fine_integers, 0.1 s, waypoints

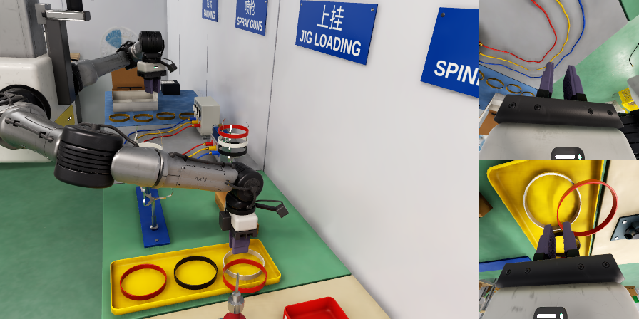R 583 -429 77, 1 -4 -100, 18 -98 4, 16. L 340 260 289, 0 -1 -100, -77 -64 0, 20. Camera 447 -1135 623, 16 90 -41, 99 -15 6
58256,-42937,7672,30931,2745,56,1633,34023,26001,28916,28404,-13284,66,2031

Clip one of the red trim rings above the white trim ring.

58266,-42914,5672,30928,2748,58,1633,33943,25975,28902,28410,-13261,-78,2031
